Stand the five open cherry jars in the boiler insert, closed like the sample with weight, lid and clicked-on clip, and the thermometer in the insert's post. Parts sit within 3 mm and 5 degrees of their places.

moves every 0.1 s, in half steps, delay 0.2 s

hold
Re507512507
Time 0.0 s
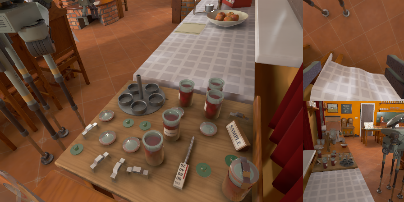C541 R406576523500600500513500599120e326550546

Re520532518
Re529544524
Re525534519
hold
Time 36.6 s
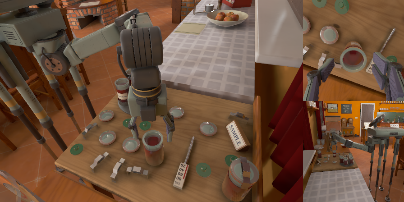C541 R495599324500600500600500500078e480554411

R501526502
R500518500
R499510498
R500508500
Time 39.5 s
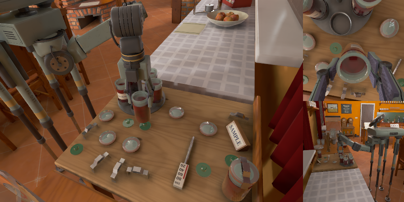C541 R484595365501600499598499481057e473555456

R484498558501508502500e477514550
R489500537501504502500e485508530
R496500515
hold
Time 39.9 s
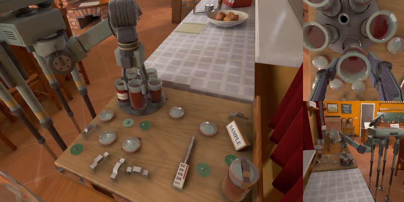C541 R480595379500600499597499475057e469558466

hold
hold
hold
R500512500
R500526500500502500500
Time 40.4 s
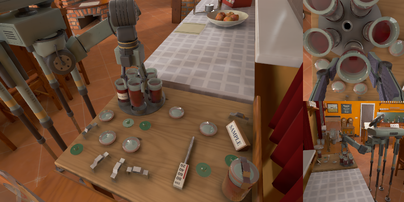C541 R479596381500600500597500474057e468558468

R500532500
R498526501
R500518503
R500512500
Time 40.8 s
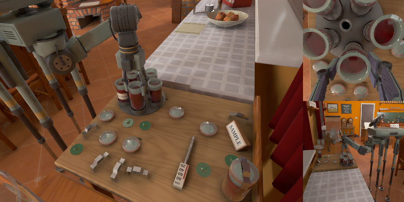C541 R479601381500600500596500473057e468562469

R500508500
R500506500502500499512
hold
R500500500500500500500
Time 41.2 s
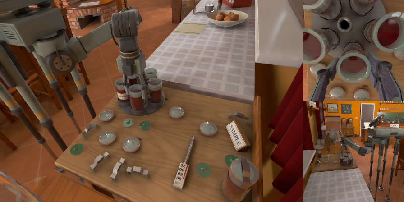C541 R479604381500600500596500473058e469563469

hold
R500498500
R500488500e496488501
R500472500
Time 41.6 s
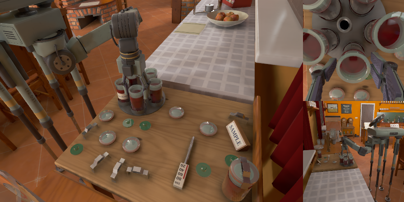C541 R479604381500600500596500473069e469563469

R500452500
R499442498500500500471
R490456492
R479474481500502500500e503476483
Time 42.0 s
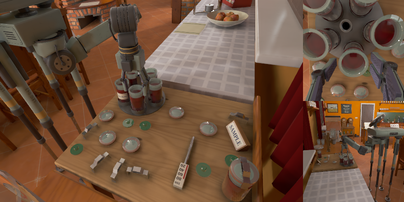C541 R479597381500600500596500474069e468558468

R458488461500504500500e510474469
R438496443500504500500e516472452
R426500432500504500500e519472440
R420502427500506500500e519468430
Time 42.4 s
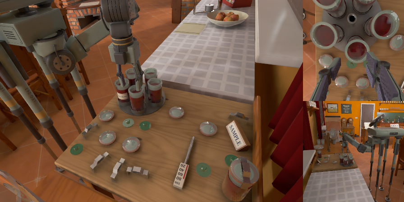C541 R473591375501600500596499472044e470553461

R418504425498506501500e518468421
R420508427498506501500e519478416
R423522432498506501500e531512408
R427542434498506501500
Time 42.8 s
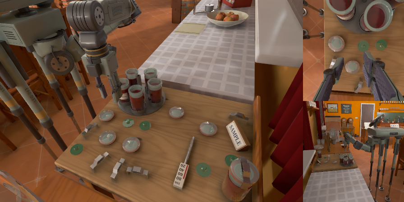C541 R456592360501600500595499468040e474546444

R431560436500506503500
R438566443e520528413
R441570446498504501500e520546410
R443570447e511536414
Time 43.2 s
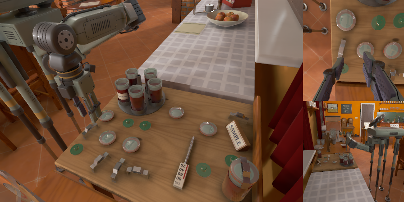C541 R440602346500600501593500464040e479551424

R453556457499504498500e502522430
R468538471e500512454
R485518486498502501500e499504481
Re500502497
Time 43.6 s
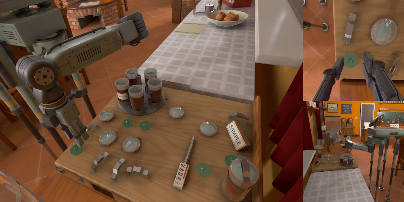C541 R429615336501600501592499462040e480556409

hold
hold
R499508498500500500486
R496516498
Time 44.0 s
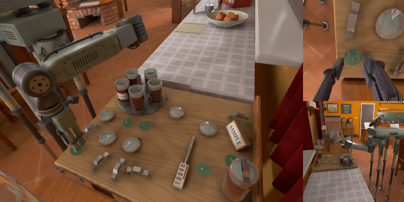C541 R428616335500600500592500461040e480556408

R498518497
R499516498
R500512500
R500508500
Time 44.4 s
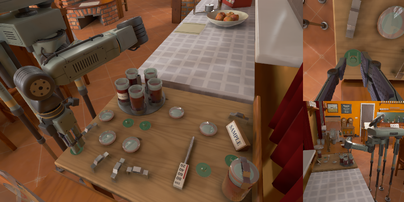C541 R428619334500600500592500461026e481558407

R500504500
hold
hold
R500500500500500500483
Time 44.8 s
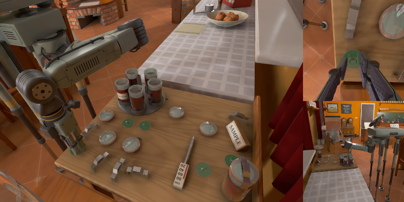C541 R428621334500600500592500461026e481559407

hold
hold
hold
hold
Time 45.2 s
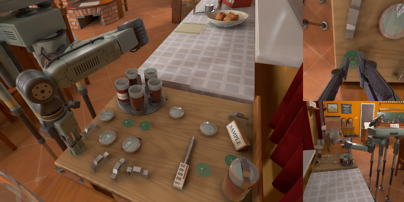C541 R428621334500600500592500461015e481559407

hold
R501494502
R501482502
R510462508
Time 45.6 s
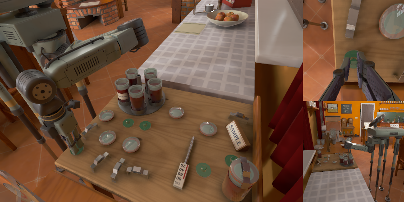C541 R428621334500600500592500461014e481559407

R524440520500502500500
R540426533500504500500e499478557
R551426542500506500500e498480570
R558430548500506500500e497488573
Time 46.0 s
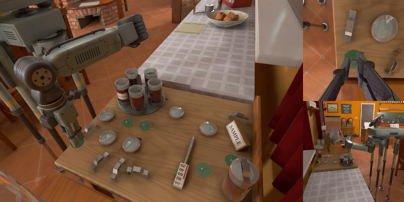C541 R433609338500600500591500460014e481555415

R562434550502506499500e498496570
R566440552503506500500e497502568
R569452557503508500500e495510569
R575468562502508499500e486500581
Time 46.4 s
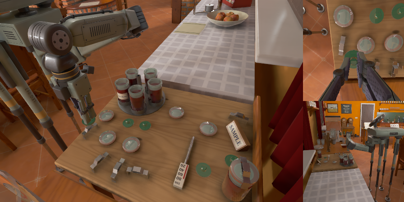C541 R446594349500600499590500456014e480554430

R579486564502508499500e479496588
R580496566502508499500e472492588
R580502566500510500500e468494583
R581500567500510500500e471504574
